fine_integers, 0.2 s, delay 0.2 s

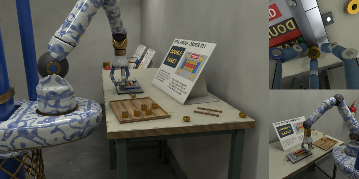R 336 314 51, 0 -1 -100, -77 -64 0, 32, tips 0 -24 146, 20 12 147, -21 12 147. Base. Camera 236 -938 359, 13 96 -26, 99 -14 -2
33621,31388,5112,28393,-13322,13,3179,0,-2411,14643,2040,1158,14667,-2106,1173,14659,0,0,0

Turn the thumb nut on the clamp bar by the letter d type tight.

33602,31418,5107,28104,-13908,33,2395,0,-1911,14643,1540,958,14666,-1706,973,14659,-8,9,4
